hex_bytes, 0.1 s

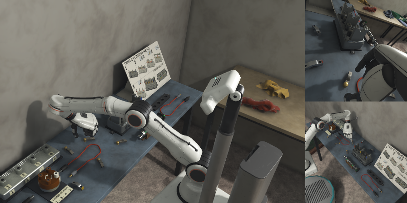R -250 1243 1371, -6 99 12, 95 2 32, 46, tips 22 20 177, 21 113 178, 9 62 106, -14 57 94, -30 56 85. Base. Camera 2146, 5 59 81, 100 -9 0

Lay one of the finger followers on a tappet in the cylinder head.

80E82D830800800800A8C800800800800800800800800800800800800800800800800800800
